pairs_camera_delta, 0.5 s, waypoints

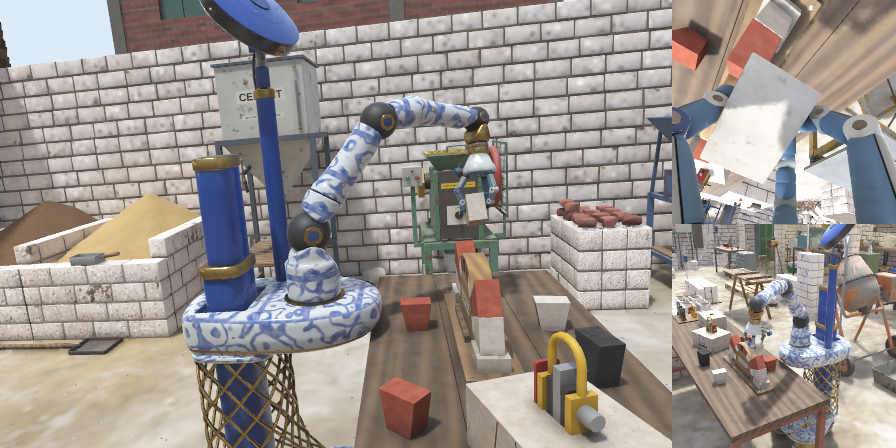R 415 -50 1340, 5 100 -6, 99 -6 -9, 37, tips 0 -51 148, 11 9 141, -11 9 140. Base. Camera 524, -8 -98 -19

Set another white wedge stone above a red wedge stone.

position x=-40 y=+55 z=-66 rotation rx=-10.0 ry=+3.5 rz=+2.1 grip=-14 thumb thumb_x=+0 thumb_y=+29 thumb_z=-6 index index_x=-10 index_y=-19 index_z=-11 middle middle_x=+10 middle_y=-19 middle_z=-11 | base forward=+0 left=+0 turn_left=+0.0
